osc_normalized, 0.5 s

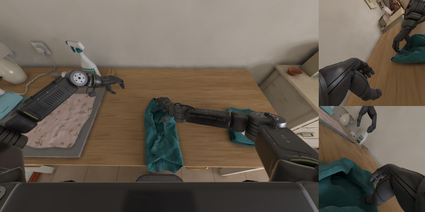R 530 -3 825, 32 21 -92, 76 52 39, 35, tips 13 15 105, 18 63 105, 4 63 106, -11 64 102, -24 66 92. L 569 226 937, 15 -20 -97, -60 76 -25, 40, tips 12 -13 104, 18 -66 106, 3 -66 106, -10 -66 102, -23 -67 91. Base. Head 0 54. Camera 126 1 1403, 58 0 -81, 0 -100 0

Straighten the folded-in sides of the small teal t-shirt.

[-0.013, -0.005, -0.005, 0.000, 0.000, 0.000, 0.56, 0.001, 0.032, 0.000, 0.000, -0.046, 0.000, 0.000, -0.053, 0.000, 0.000, -0.046, 0.000, 0.001, -0.043, 0.000, 0.000, 0.000, 0.000, 0.000, 0.000, 0.000, 0.01, 0.000, 0.000, 0.000, 0.000, 0.000, 0.000, 0.000, 0.000, 0.000, 0.000, 0.000, 0.000, 0.000, 0.000, 0.000, 0.000, 0.000, 0.000, 0.000, 0.000]
